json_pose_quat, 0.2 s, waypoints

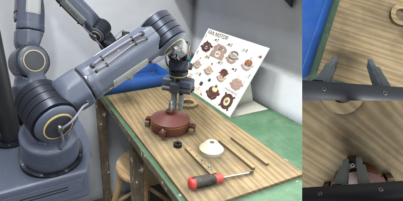R 550 60 57, 0 0 -100, 62 -78 0, 14. L 436 291 135, 47 7 -88, 15 -99 0, 59. Base. Camera 9 -875 568, 38 83 -41, 91 -42 0
{"right": {"position": [0.550, 0.060, 0.057], "rotation": [0.000, -0.944, -0.329, -0.001], "gripper": 0.014}, "left": {"position": [0.436, 0.291, 0.135], "rotation": [0.017, -0.967, -0.071, -0.243], "gripper": 0.059}, "base": [0.000, 0.000, 0.000]}

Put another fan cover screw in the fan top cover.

{"right": {"gripper": 0.023}}
